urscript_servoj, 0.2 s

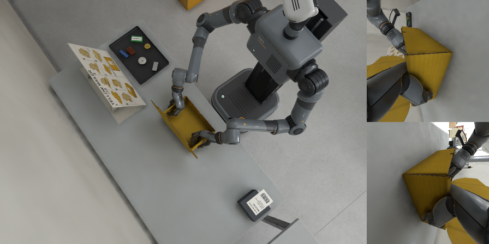R joints 17 39 -34 108 44 -44 -66, 615 -122 31, 73 -5 -68, 0 100 -8, 3, tips 14 34 123, 24 54 123, 6 54 123, -13 54 120. L joints 9 27 -26 111 32 -49 -68, 602 122 32, 74 11 -66, -10 99 6, 14, tips 14 -36 123, 24 -55 125, 6 -78 123, -14 -66 121. Torso joints 614. Base. Camera 792 247 1511, -13 -18 -97, -81 58 0
servoj([0.3049, 0.6802, -0.5884, 1.8800, 0.7668, -0.7648, -1.1560]) # right
rq_move(247) # right
set_thumb([0.014, 0.034, 0.123]) # right
set_index([0.024, 0.054, 0.123]) # right
set_middle([0.006, 0.054, 0.123]) # right
set_ring([-0.013, 0.054, 0.120]) # right
servoj([0.1589, 0.4718, -0.4584, 1.9286, 0.5537, -0.8520, -1.1798]) # left
rq_move(218) # left
set_thumb([0.014, -0.036, 0.123]) # left
set_index([0.024, -0.055, 0.125]) # left
set_middle([0.006, -0.078, 0.123]) # left
set_ring([-0.014, -0.066, 0.121]) # left
set_torso([0.614])
set_base([0.000, 0.000, 0.0000])

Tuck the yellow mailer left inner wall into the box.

servoj([0.2938, 0.6799, -0.5949, 1.8705, 0.7751, -0.7286, -1.1865]) # right
rq_move(255) # right
set_thumb([0.014, 0.035, 0.123]) # right
set_index([0.024, 0.053, 0.123]) # right
set_middle([0.006, 0.053, 0.123]) # right
set_ring([-0.013, 0.053, 0.120]) # right
servoj([0.1622, 0.4723, -0.4675, 1.9193, 0.5470, -0.8518, -1.1837]) # left
rq_move(255) # left
set_thumb([0.021, -0.070, 0.105]) # left
set_index([0.022, -0.032, 0.113]) # left
set_torso([0.613])
set_base([0.000, 0.000, -0.0004])
